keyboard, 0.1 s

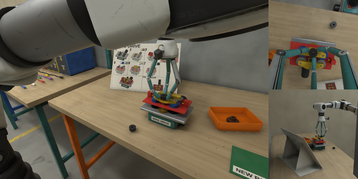R 101 254 480, 0 100 0, -55 0 84, 29, tips 0 -21 200, 19 9 200, -17 13 199. Base. Camera 1205, -2 42 90, 100 5 0

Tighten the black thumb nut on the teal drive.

> a2 r9 q3 z8
